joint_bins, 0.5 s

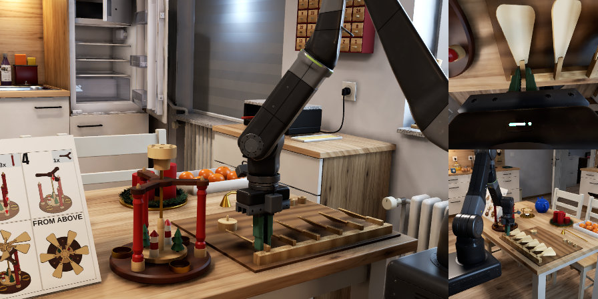R joints -40 45 102 3 36 37, 412 224 42, -5 0 -100, 0 -100 0, 9. Torso joints 425. Base. Camera -440 918 449, 81 -56 -18, -56 -83 3

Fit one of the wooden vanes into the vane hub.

127 105 125 126 153 119 15 128 128 128 128
